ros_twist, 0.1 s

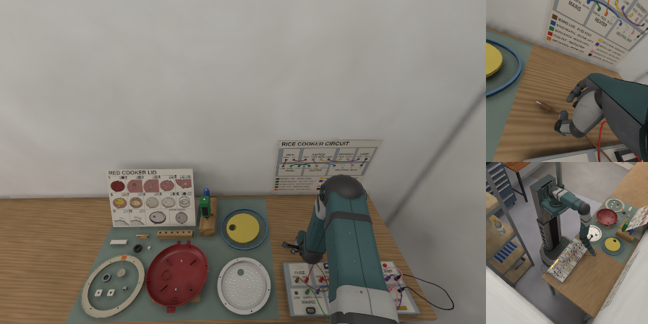R 560 1 50, 10 24 -97, 93 -37 0, 12, tips 17 27 107, 17 66 108, 7 43 74. Base. Camera 24 182 1015, 74 8 -66, 10 -99 0

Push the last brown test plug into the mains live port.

twist: {linear: {x: 0.027, y: 0.033, z: -0.040}, angular: {x: 0.00, y: 0.00, z: 0.09}}
gripper: {position: 0.012}
thumb: {thumb_x: 0.000, thumb_y: 0.000, thumb_z: 0.000}
index: {index_x: 0.000, index_y: 0.000, index_z: 0.000}
middle: {middle_x: 0.000, middle_y: 0.000, middle_z: 0.000}
cmd_vel: {linear: {x: 0.000, y: 0.000}, angular: {z: 0.00}}
